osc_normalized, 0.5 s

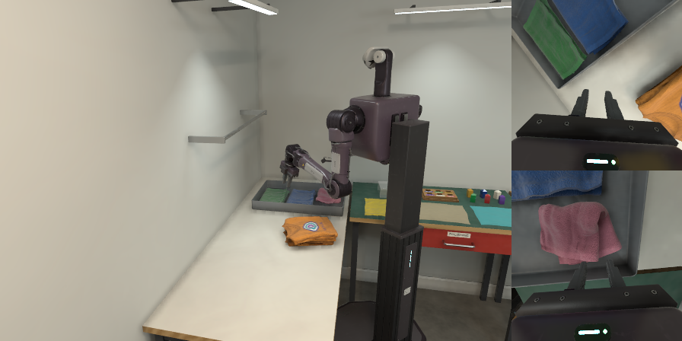R 535 -211 901, 3 -3 -100, 68 -73 5, 36. L 484 219 1011, 31 0 -95, -95 -2 -31, 30. Base. Camera -1078 1367 1713, 81 -50 -31, -53 -85 -4

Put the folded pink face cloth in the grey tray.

[-0.024, 0.023, -0.221, 0.010, 0.008, -0.040, 0.20, 0.003, -0.003, 0.002, 0.000, 0.000, 0.000, 0.46, 0.000, 0.000, 0.000]
